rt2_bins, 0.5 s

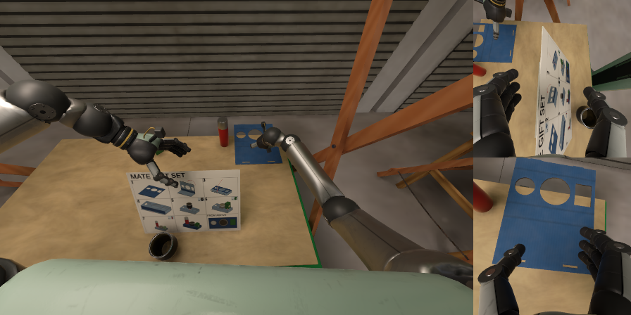R 732 -116 109, 57 5 -82, 25 -96 11, 89, tips 0 -55 145, 23 52 147, 0 52 147, -23 52 147. L 413 202 341, 2 -62 -79, -100 -2 0, 106, tips 0 62 145, 23 -61 146, 0 -61 147, -23 -61 147. Base. Head 2 52. Camera 131 5 759, 61 2 -79, 3 -100 0

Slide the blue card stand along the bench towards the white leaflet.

0 128 128 128 128 128 128 74 128 128 128 128 128 128 128 128 128 128 128 128 128 128 128 128 128 128 40 128 128 128 128 128 128 128 128 128 128 128 128 140 132 128 128 128
